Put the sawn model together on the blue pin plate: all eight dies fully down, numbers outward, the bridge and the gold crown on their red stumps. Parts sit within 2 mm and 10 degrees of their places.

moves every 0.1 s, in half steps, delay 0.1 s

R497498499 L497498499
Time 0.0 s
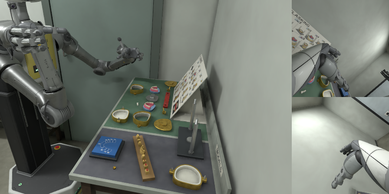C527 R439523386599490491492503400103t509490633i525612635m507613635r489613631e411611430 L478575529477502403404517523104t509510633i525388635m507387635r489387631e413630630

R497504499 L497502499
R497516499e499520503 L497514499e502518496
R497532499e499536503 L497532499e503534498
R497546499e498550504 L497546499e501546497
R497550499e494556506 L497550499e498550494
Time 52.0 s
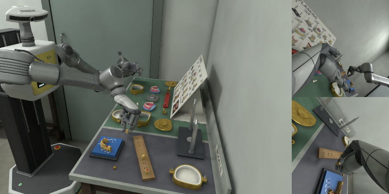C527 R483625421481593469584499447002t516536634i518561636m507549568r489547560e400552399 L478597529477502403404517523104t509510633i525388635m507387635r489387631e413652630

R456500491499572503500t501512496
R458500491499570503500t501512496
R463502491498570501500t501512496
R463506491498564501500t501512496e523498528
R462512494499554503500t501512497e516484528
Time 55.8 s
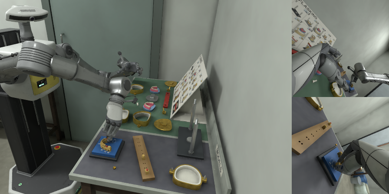C527 R467634418465592481518487402002t516536634i518560635m507549568r489547560e410550412 L478597529477502403404517523104t509510633i525388635m507387635r489387631e413652630

R497502499
hold
hold
hold
hold
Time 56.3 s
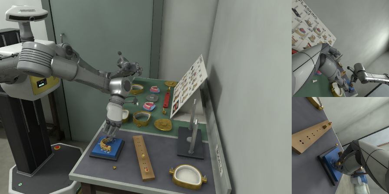C527 R467635418465592481518487402002t516537634i518561636m507549568r489547560e410550412 L478597529477502403404517523104t509510633i525388635m507387635r489387631e413652630

hold
hold
R499502498t501510497i501490497
R499502498501500502500t501505499i501496499
Rt500499500i501500500
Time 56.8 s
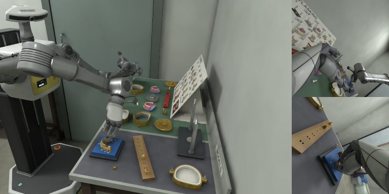C527 R467635418465592482518487402002t516537634i517561636m507549568r489547560e411550412 L478597529477502403404517523104t509510633i525388635m507387635r489387631e413652630

Ri500500499
Ri500500499
Rt500498500i500500499
Rt500497500i500501500
Rt499494500i499504500
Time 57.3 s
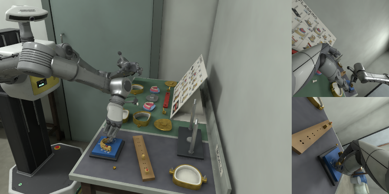C527 R467635418464592482518488402003t516536634i518563635m507549568r489547560e411551412 L478597529477502403404517523104t509510633i525388635m507387635r489387631e413652630

Rt499493500i499504500
Rt499493501
Rt499494501i500501500
R497496499t499492501i500503500m500500502r500499503
R501476494t498488501i499507500m500498507r500498506
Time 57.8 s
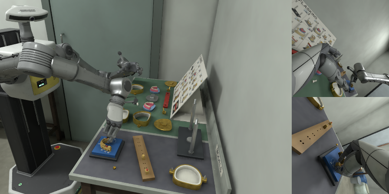C527 R467635418464592482518488402010t516532633i517567635m507549568r489547560e410550412 L478597529477502403404517523104t509510633i525388635m507387635r489387631e413652630

R510454489500496500500t498491501m500499505r501497507
R521456477503476501500t500499500m500499507r501498507
R533474466507454500500t501505500i500501500m500500506
R544492454511438498500r500500503e463496458
R551498447512430497500r500500502
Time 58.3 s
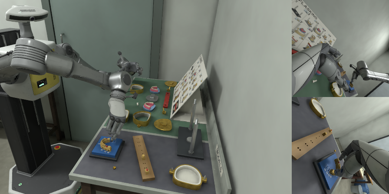C527 R473627412469592478540491409019t514525634i516574635m507547578r490543570e404547406 L478597529477502403404517523104t509510633i525388635m507387635r489387631e413652630

R555498442513428498500m500500502
R556498439513426498500t500501500
R558498438514426496500e453520450
R558500438514426496500e461522459
R555498442514430496500
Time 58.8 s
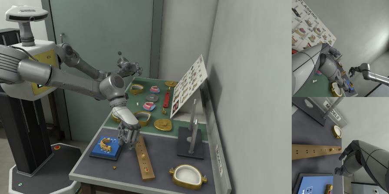C527 R490627397485595474588500452017t515527634i516574635m507547580r490543571e392550393 L478597529477502403404517523104t509510633i525388635m507387635r489387631e413652630

R552498444512434497500
R546498450512440497500
R539500458511446495500
R533502466508452495500
R527506472507460496500
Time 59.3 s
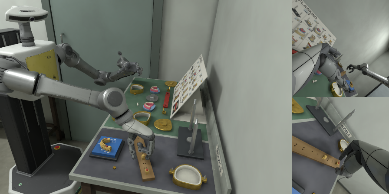C527 R503627384500598480600501506016t515527634i516574635m507547580r490543571e392557390 L478597529477502403404517523104t509510633i525388635m507387635r489387631e413652630

R520520480503476498500
R512530485502492499500
R506522494
hold
hold
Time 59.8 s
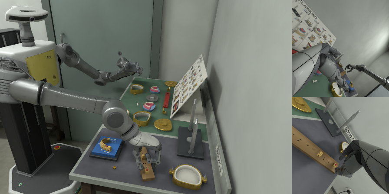C527 R508633380504599483598500521016t515527634i516574635m507547580r490543571e395564391 L478597528477502403404517523104t509510633i525388635m507387635r489387631e413652630

hold
hold
hold
hold
R497508499t500502500i500498500
R496516501t501505500i500495500e513508506
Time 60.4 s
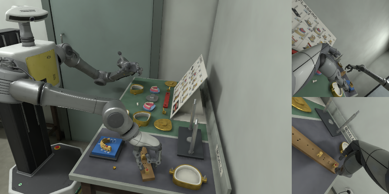C527 R508633380504598483598500521016t515528634i516574635m507547580r490543571e396565391 L478597529477502403404517523104t509510633i525388635m507387635r489387631e413652630

R497520502
R497516502t501504500i500495500
R497512502t500504500i500495500
R498506501t500504500i500495500
Rt501504500i501494500
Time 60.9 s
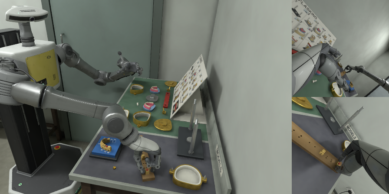C527 R508638380504598483598500521006t516535634i517566636m507547580r490543571e396566391 L478597529477502403404517523104t509510633i525388635m507387635r489387631e413652630

Rt501504500i501494500
Rt501504500i501494500
Rt500501499i500498499
Rt501506498i501494497m500500498r500500499
Rt501510497i502490496m500500496r500500497
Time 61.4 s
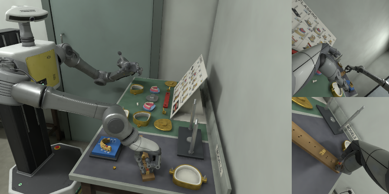C527 R508638380504598483598500521002t516536634i517562636m507547580r490543571e396566391 L478597529477502403404517523104t509510633i525388635m507387635r489387631e413652630

Rt501512496i502489496
Rt501511497m500500496r500500497
R496494501t501511497m500500497r500500497
R496474501t501511497m500500497r500500497
R495452503500502500500t501511497m500500497r500500497
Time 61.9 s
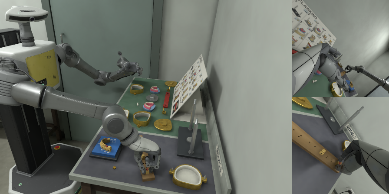C527 R507637380504598483598500521001t516537634i518562635m507547575r490544567e396566391 L478597529477502403404517523104t509510633i525388635m507387635r489387631e413652630

R483442518500510500500
R470444531500522500500t501511497m500500497r500501497
R465460535500538500500
R466484536500552500500t501511497m500500497r500501497e492456510
R462498544501564502500
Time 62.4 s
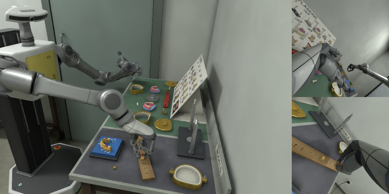C527 R501625387499598482600500494001t516537634i518562635m507547571r490545562e390552390 L477597529477502403404517523104t509510633i525388635m507387635r489387631e413652630

R453498552501572502500t501511497m500501497r499501498
R446498557500576500500
R441498560500578500500e525476531
R441498563500580500500e537474542
R442498562499580503500e544478548
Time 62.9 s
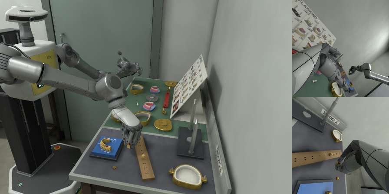C527 R487625402489599487573499431001t516537634i518562635m507548568r489546560e393545396 L478597529477502403404517523104t509510633i525388635m507387635r489387631e413652630

R443500559499580503500e547484550
R444502556499578503500e547488553
R448504551501572504500e544494548
R455508544502562503500e539502541
R469524533502540503500
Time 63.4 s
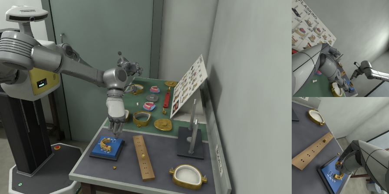C527 R473626416484599497515499401001t516537634i518562635m507548568r489546560e402541407 L478597529477502403404517523104t509510633i525388635m507387635r489387631e413652630

R482538519
R491528508502504503500
R494510502
hold
R496498501500500500500
